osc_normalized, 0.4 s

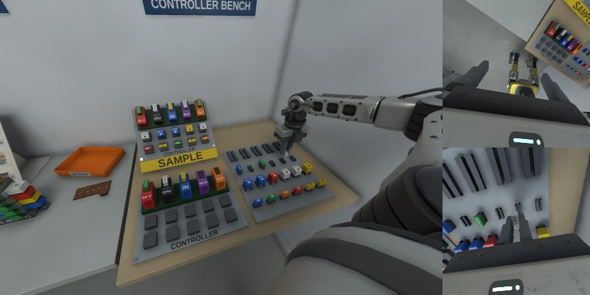R 359 -548 62, 0 0 -100, -31 -95 0, 13. L 364 174 472, 0 0 -100, 0 -100 0, 110. Base. Head -36 38. Camera 110 -50 473, 64 -46 -62, -58 -81 0

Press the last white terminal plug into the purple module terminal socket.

[0.126, 0.468, 0.212, 0.000, 0.000, 0.000, 1.00, 0.000, 0.000, 0.000, 0.000, 0.000, 0.000, -1.00, 0.000, 0.000, 0.000, 0.000, 0.000]
